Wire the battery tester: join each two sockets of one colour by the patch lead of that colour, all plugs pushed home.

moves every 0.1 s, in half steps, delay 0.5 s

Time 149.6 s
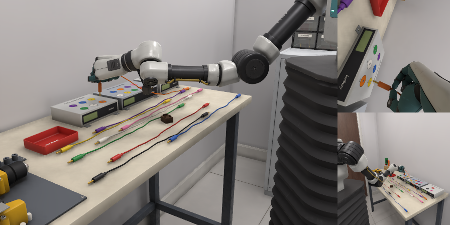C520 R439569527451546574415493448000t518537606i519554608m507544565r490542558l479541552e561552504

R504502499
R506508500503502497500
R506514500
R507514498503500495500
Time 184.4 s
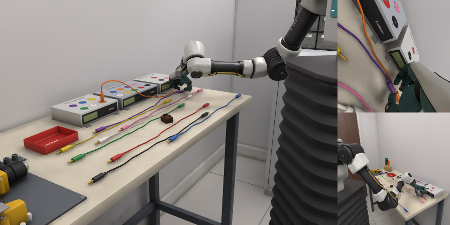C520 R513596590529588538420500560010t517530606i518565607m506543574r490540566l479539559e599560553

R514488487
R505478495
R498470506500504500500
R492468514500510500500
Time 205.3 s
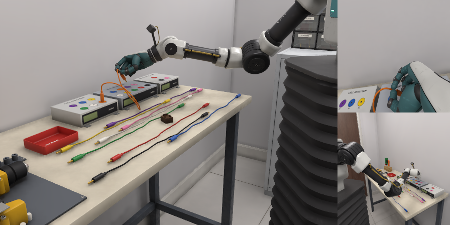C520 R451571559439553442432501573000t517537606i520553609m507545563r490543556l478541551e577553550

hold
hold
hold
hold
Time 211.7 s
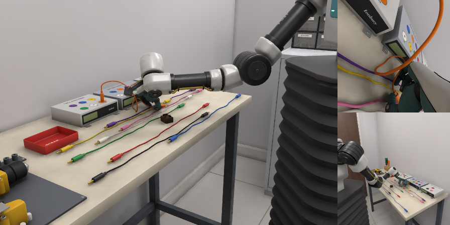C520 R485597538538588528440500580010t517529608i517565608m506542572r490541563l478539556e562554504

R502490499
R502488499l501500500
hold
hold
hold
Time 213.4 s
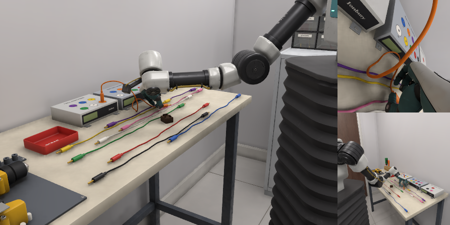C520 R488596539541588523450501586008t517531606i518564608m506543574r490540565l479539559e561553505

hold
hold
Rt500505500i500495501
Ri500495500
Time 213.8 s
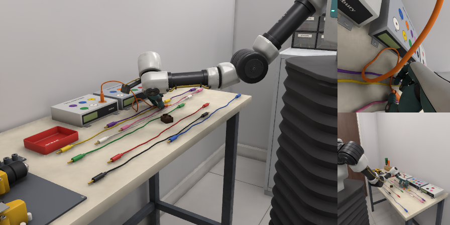C520 R490598540542588520456501590010t517529607i518565608m506543574r490540566l479539560e560552506

hold
Ri500495500
Rt500501500
Rt500501500i500495500
Rt500502500i500495500
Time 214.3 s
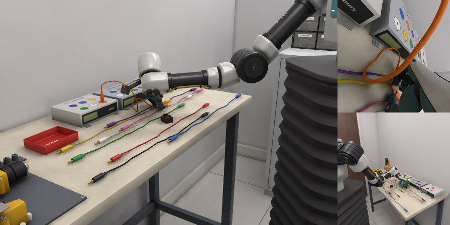C520 R489598540542588520456500590009t517530607i518564608m506543574r490540566l479539560e560552506

Rt500503500i500495500
Rt500503500i500495500
Rt500503500i500495500
Rt500499499i500499499
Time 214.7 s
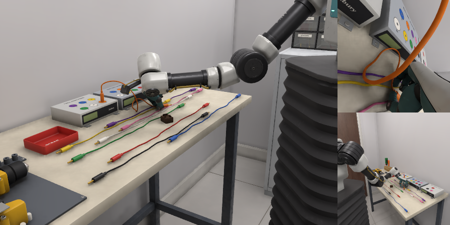C520 R489598540542588520456500590002t517534607i518559608m506543574r490540566l479539560e560552506

R505500497t501503498i501496498m500500498r500500498l500500499
Rt501504497i501495497m500500497r500500497l501500497
Rm500500497r500500497
Rm500500497r500500497l501500497
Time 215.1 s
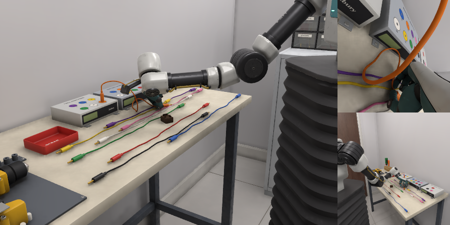C520 R489598540542588520456500590000t517537607i519554608m506543574r490540566l479539560e560552506

Rm500500497r500500497
Rm500500497r500500497l500500498
Rm500500497r500500497l500500498
hold
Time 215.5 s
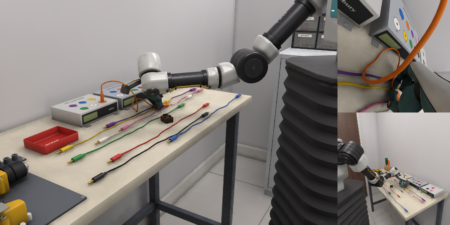C520 R489598540542588520456500590000t517536607i519554608m506543573r490540565l479539559e560552506

Rm500500497r500501498l500501498
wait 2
R498494499t501507497i501493497m500501499r499501499l500501499
R495488503499500502500t501509496i502492496m500501499
R490478506493498513500m500501498r500501499l500501499
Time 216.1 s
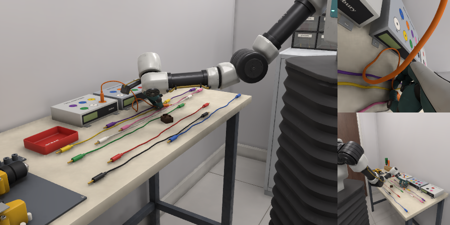C520 R489598540542588520456500590000t517536606i519554608m507544566r490540559l479540554e560552506

R487470511483496525500t501506497i501494497r500501499l500501499
R482462514477494533500t500503498i499496498
R477456517476494535500m500500501r500501500
R472452519476494535500l501499501
R468450520476496535500m500500502
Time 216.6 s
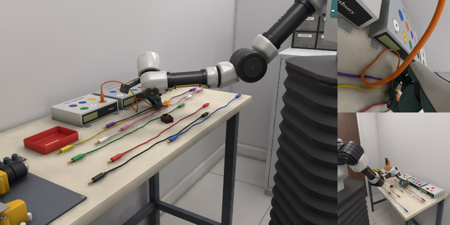C520 R489597541541589520456501590000t518537607i520553608m507545564r490541558l478541552e560552506

R463446523476496535500
R461446523477496533500
R460446525476494535500
R460446525476494535500
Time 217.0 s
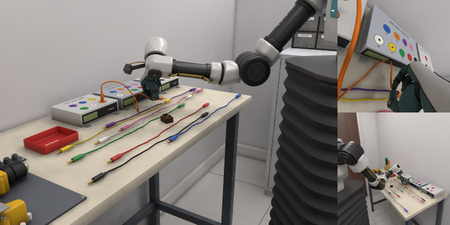C520 R484591543521598507452504588000t517537606i520552608m507545564r490542557l478542551e564556511

R460448525476494535500t501504498
R456448526476496535500
R456454526476496535500r500500501
R455456528476496535500
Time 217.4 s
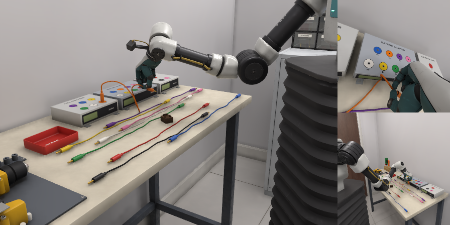C520 R475581547498600491449506585000t517537606i519552608m507545565r490542557l479541552e565556520

R456464526476494535500t501505498
R458472526476494535500t501506497i501495497m500500499r500500499l500501499
R461488523476494537500i501494497m500500498r500501498
R468502520476496535500t501507496i501493496
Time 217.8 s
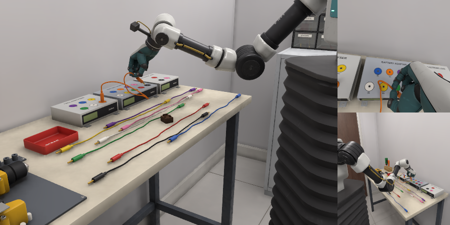C520 R466572552476594475444507582000t517537606i519552608m507545565r490542557l479541552e566555531

R477518515476496535500t501508496
R487526509476496535500t501509496i501492495
R498530506476496535500
R503524503479496534500t501508496i501493496
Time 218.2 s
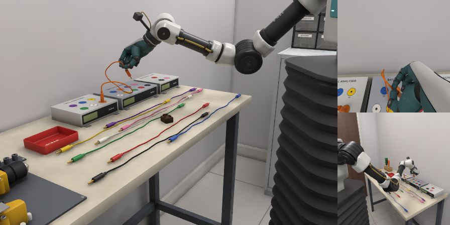C520 R456565557456580459439507579000t517538606i520552608m507545565r490542558l478541552e568552541

R504512501486498523500t501505498i501496498m500500501
Rm500500502r500499501l500499501
Rt501504498
hold
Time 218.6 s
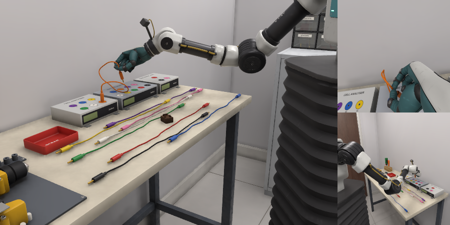C520 R450568559441560446435504576000t517538606i519551608m507545563r490543557l478542551e572552547

hold
hold
hold
hold
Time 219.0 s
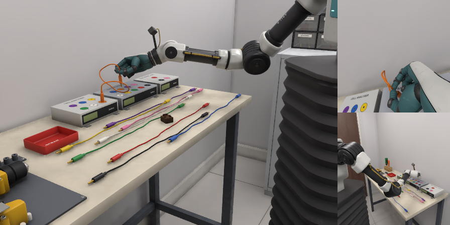C520 R450571560435547441434502575000t517538607i519552608m507545564r490542557l478541552e577554549

R503494497
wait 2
R502496499
hold
R500498500498498501500
R497502503495498503500
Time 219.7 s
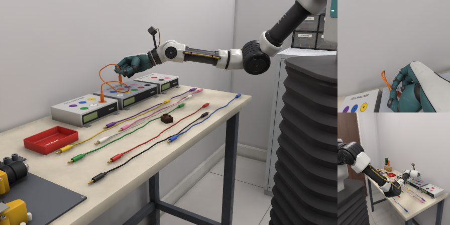C520 R450571560435548441434502575000t517538607i519552608m507545565r490542558l478541552e577554549

R496508507493500504500
R496512507491500504500
R497510503493500502500
R499508502496500501500
R502506501
R505506503t501505498
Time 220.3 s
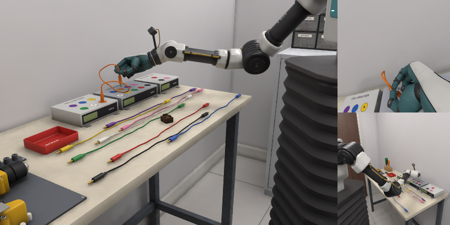C520 R450571560435546440433503574000t517538607i520552608m507545565r490542558l478541552e576553550

R507508506
R508510508r499500501
R509512506m500499501l501500501
Rm500499502r500500501
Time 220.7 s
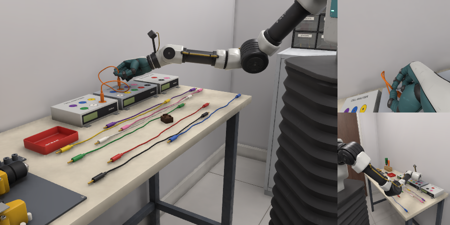C520 R449573561434542438433505574000t517538607i520551608m507545565r490542558l478541552e575553550

Rr500500501l501500501
Rr500499501l500499501
Rm500500501
R504510499r500500501l500500501
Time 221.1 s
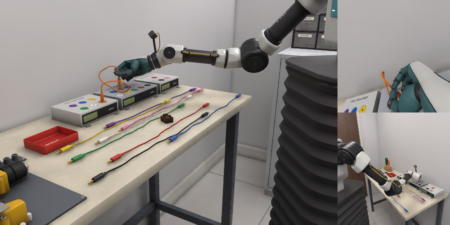C520 R449573562434541437433505574000t517538606i520551608m507545565r490542558l478541552e575552550

R504508499
R503504497
R503502497
R503498497
hold
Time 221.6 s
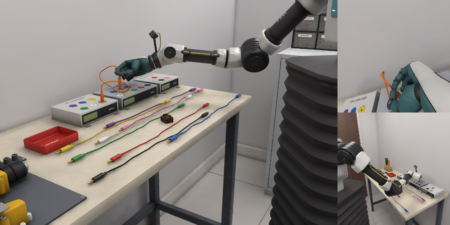C520 R450573563434541437433505574000t517538606i520551608m507544567r490541560l478540554e576552551

hold
R503494497
R502492494502500501500
R502494494503500503500
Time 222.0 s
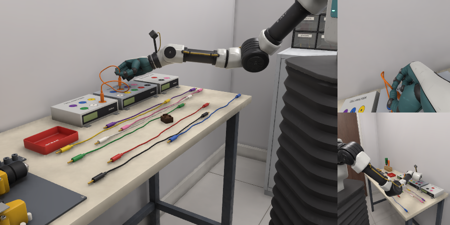C520 R450573563434542437433505574000t517538606i520551608m507544568r490542560l478540555e576552551

R502498494505500503500r500500499
R502502494503500503500m500500499l501500499
R501504496r500500498
R502506499m500500498
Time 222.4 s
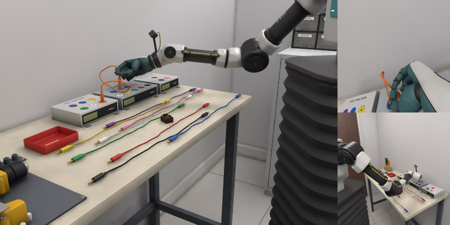C520 R450573563434542437433506574000t517538607i520551608m507544568r490542560l478540555e576552551

R506508502l500501499
hold
hold
R504510499m500500501r500500501l500499501
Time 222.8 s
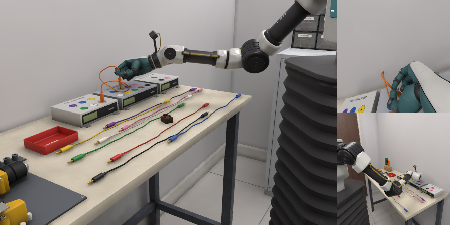C520 R450573562434542438433503574000t517538607i520551608m507544567r490542560l478540554e576553550

hold
Rm500500502
R502508499r500500501l501500501
R502504499
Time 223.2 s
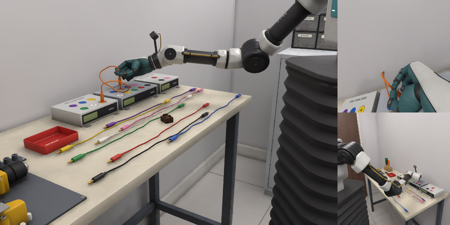C520 R450573563433542439433502574000t517538607i520551608m507544565r490542558l478541553e576553550

R502500499
R503498497
R503496497
hold
hold
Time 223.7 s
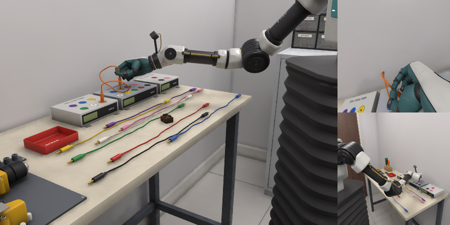C520 R450573563433542439433502574000t517538607i520551608m507544567r490542560l479540554e576553550

R503494497
R503492495m500500499r500500499l500500499
R504494493497500497500r500500498
R504500491m500501498
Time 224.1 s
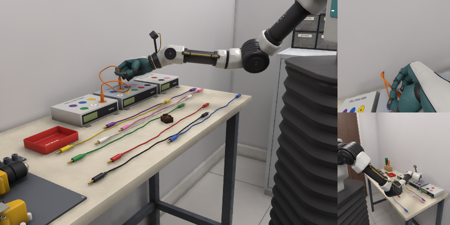C520 R450573563433542438433503574000t517538607i520551608m507544567r490542560l479540555e576553551

R504504493497500497500l500501499
R503506497
R503508505
R504510509
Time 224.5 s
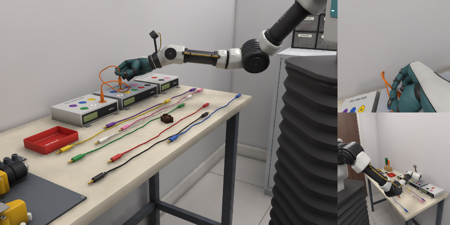C520 R450573562434542438433503574000t517538607i520552608m507544567r490542560l479540554e577553551

hold
R503512503m500499501
Rr500500501l501499501
Rm500500502
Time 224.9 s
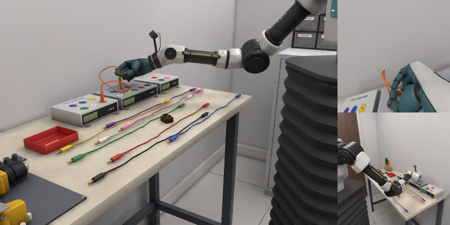C520 R450573562434542438433505574000t517538607i520551608m507545565r490542558l478541553e576553550

Rr500500501
R504510499m500500501r500500501l500500501
R504506499
R504504499
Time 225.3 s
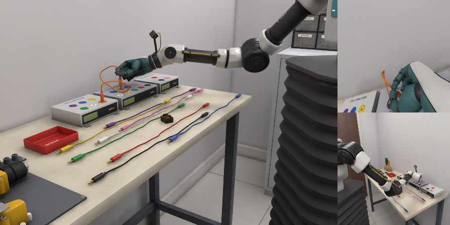C520 R450573563434542438433505574000t517538606i520551608m507544566r490542558l478541553e576552551

R502500499
R502498499
hold
hold
R503494497
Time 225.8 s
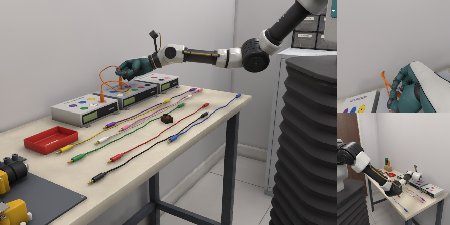C520 R450573563434542438433505574000t517538606i520551608m507544568r490542560l478540554e576552551

R501492496
R496490493
R491490487
R493496488m500500499r500500499l500500499
R498502493m500500498
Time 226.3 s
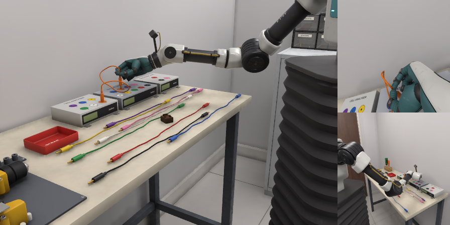C520 R450573563434542438433506574000t517538607i520551608m507544568r490542560l478540555e576552551

R502506499r500500498
R505504503
R509506506l501501499
R510508509
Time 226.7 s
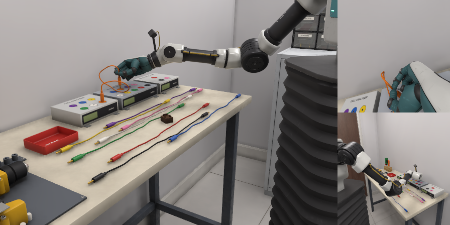C520 R449573562434542438433506574000t517538607i520552608m507544568r490542560l478540555e575552550

hold
Rr500500501l500500501
Rm500500501
Rl500499501
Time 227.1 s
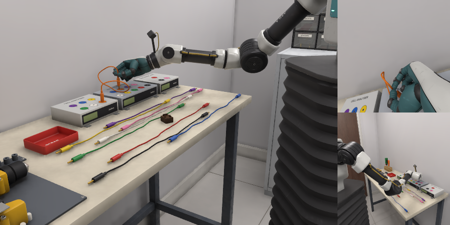C520 R449573561434542438433505574000t517538607i520551608m507544566r490542558l478540554e575552550

Rm500500502r500500501
R504506499
R504504499l500500501
R502500499
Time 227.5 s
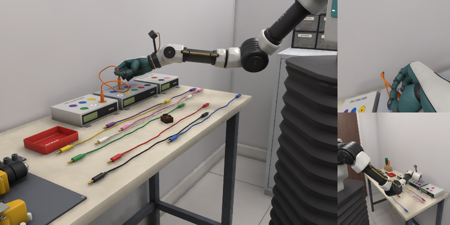C520 R449573563434542438433505574000t517538607i520551608m507544566r490542559l479541553e575552551

R502496499
R502494499500500500500
hold
hold
R503492495m500500499r499500499l501500499
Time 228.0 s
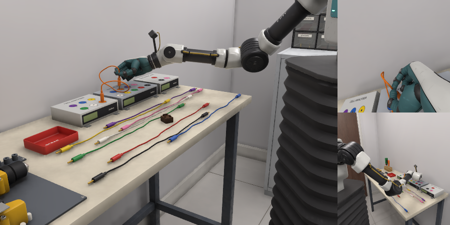C520 R449573563434542438433505574000t517538607i520551608m507544568r490542560l478540554e575552551

R503490495501500502500m500500498
R508492494503500503500l500501498
R510496494503500503500r500501499
R507502496
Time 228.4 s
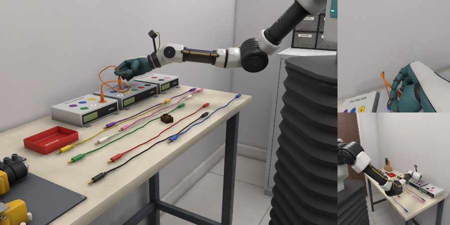C520 R449573563434542438433506574000t517538607i520552608m507544568r490542560l478540555e576552551

R503504497501502502500
R501506498
R502508501
Rm500500499
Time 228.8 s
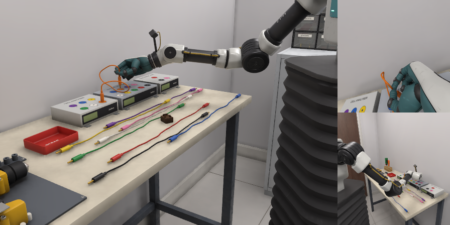C520 R450572562434542438433504574000t517538607i520552608m507544566r490542559l478541553e576552551

hold
Rt501506497i501495497r500500499
Ri501494497
Rt501507496i501494496m500501499r500500499l500500499
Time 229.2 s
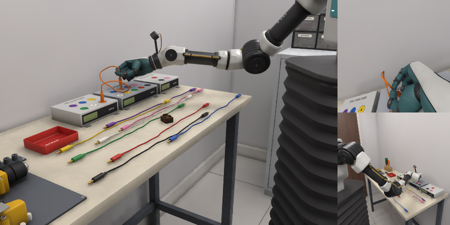C520 R450574562433542439434502575000t517538607i520551608m507544566r490542558l478541553e577553550

Rt501508496i501493496
hold
Rt501509495i499493495m500500499r500501499
Ri496494496
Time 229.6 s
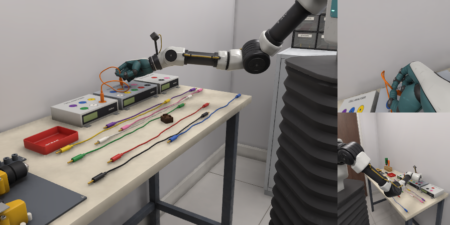C520 R450574563433542439434502575000t518538607i520551608m507544565r490542558l478541553e577553550

Rl501501499
Rt500508496m500500499r500500499
Ri501492496
hold
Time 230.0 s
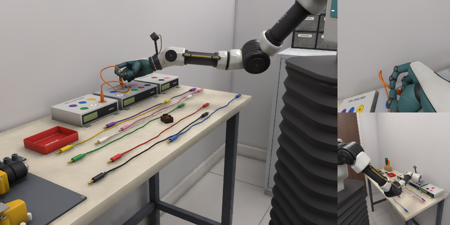C520 R450575563433542439434502575000t519538606i525550608m507545564r490542557l478541552e577553550

Ri500492495
Ri497494495
hold
Rt501509496i500492495
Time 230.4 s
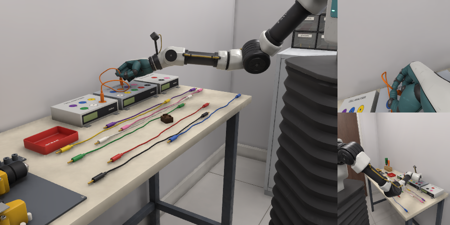C520 R450574563433542439434502575000t517538606i519551608m507545563r490543556l478542551e577553550

hold
hold
R502496499
R502492499
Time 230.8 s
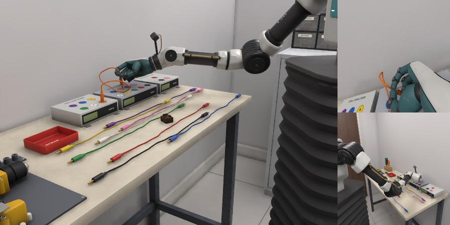C520 R450574563433542439434502575000t518538606i521551608m507545563r490543556l478542551e577553550

R502490499
R502488499t501508496i501493496
Rt501505497i501495497
Rt501504498i501496498m500500501
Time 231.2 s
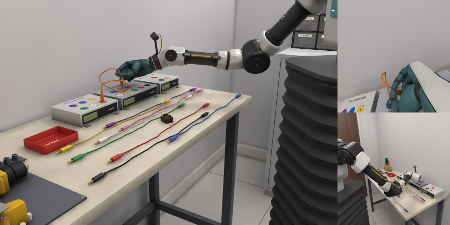C520 R450574563433542439434502575000t517538606i519551608m507545563r490543556l478542551e577553550

Rr500500501l500499501
Rm500500502
hold
Rr500499501l501500501
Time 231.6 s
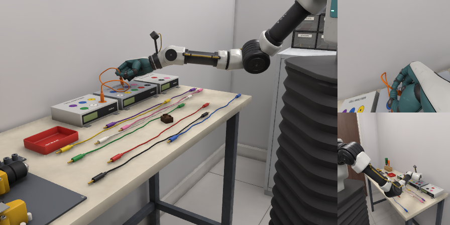C520 R450573563433542439434503575000t517538607i519551608m507545563r490543556l478542551e577553551

R502490499
R505484497501500498500
R508478494509498490500
R511472489518500480500
R519474482524500473500
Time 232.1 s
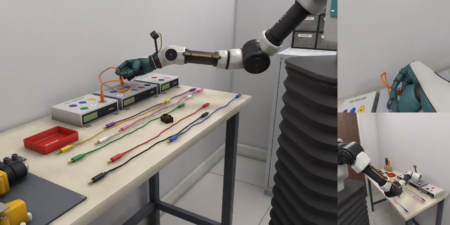C520 R450573563433542439434503575000t517538607i520551608m507545564r490543557l478541552e577553551

R528480479525502469500t501505498i501496497
R536492472527500470500t501506497i501495497
R541500470527500470500i501494496m500500499r500501499l500500499
R544510466527500470500t501507497
